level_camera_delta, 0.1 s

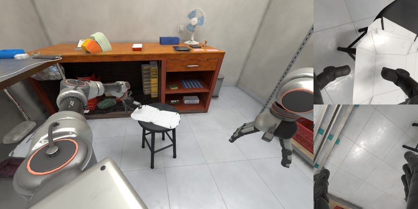R 347 360 263, 0 100 0, -69 0 72, 126, tips 0 -75 145, 23 74 147, 0 74 147, -23 74 147. L -162 589 791, 49 85 17, 85 -43 -32, 48, tips 0 34 129, 23 -99 132, 0 -32 131, -23 -98 133. Base. Camera 1091, 0 56 83, 100 0 0

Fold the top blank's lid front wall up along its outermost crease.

R500500500 L506511498500500500501t500500500i500496496m500499500r500495495 B500500500
